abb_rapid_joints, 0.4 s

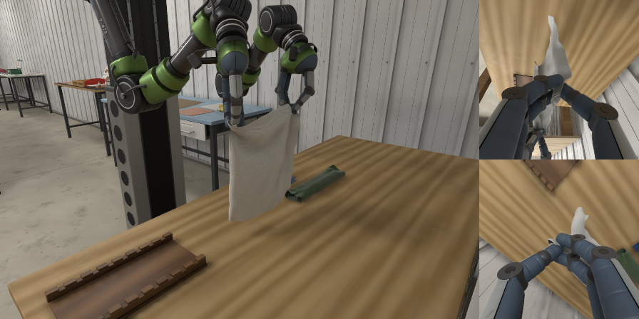R joints -13 14 116 -36 -95 -142, 566 -192 1152, 11 -9 -99, -76 63 -14, 0, tips 0 -4 143, 12 5 147, -12 -2 145. L joints -21 13 115 -7 -79 -143, 570 4 1152, 15 -36 -92, 98 17 9, 0, tips 0 4 145, 12 -3 146, -12 -6 148. Torso joints 788. Base. Camera 974 -609 1279, -65 68 -34, 73 69 -1
T_ROB_R: MoveAbsJ [-13.0,14.1,115.5,-36.4,-94.5,-141.9], vmax, fine, tool0;
T_ROB_R: g_MoveTo 0.0;
T_ROB_R: Set_thumb [0.0,-3.9,143.4];
T_ROB_R: Set_index [11.5,5.0,147.4];
T_ROB_R: Set_middle [-11.5,-2.0,144.7];
T_ROB_L: MoveAbsJ [-21.1,12.7,115.2,-6.8,-78.7,-143.3], vmax, fine, tool0;
T_ROB_L: g_MoveTo 0.0;
T_ROB_L: Set_thumb [0.0,4.0,145.4];
T_ROB_L: Set_index [11.5,-3.2,146.1];
T_ROB_L: Set_middle [-11.5,-5.9,148.2];
Set_torso [787.5];
Set_base [0.0,0.0,0.0];

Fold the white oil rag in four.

T_ROB_R: MoveAbsJ [-12.4,13.4,116.2,-34.9,-93.6,-142.2], vmax, fine, tool0;
T_ROB_R: Set_thumb [0.0,22.4,126.6];
T_ROB_R: Set_index [11.5,-21.0,132.6];
T_ROB_R: Set_middle [-11.5,-21.2,133.2];
T_ROB_L: MoveAbsJ [-21.3,12.9,115.6,-7.4,-79.5,-143.7], vmax, fine, tool0;
T_ROB_L: g_MoveTo 0.3;
T_ROB_L: Set_thumb [0.0,-27.4,123.7];
T_ROB_L: Set_index [11.5,19.9,133.1];
T_ROB_L: Set_middle [-11.5,21.4,131.5];
Set_base [0.0,0.1,0.0];
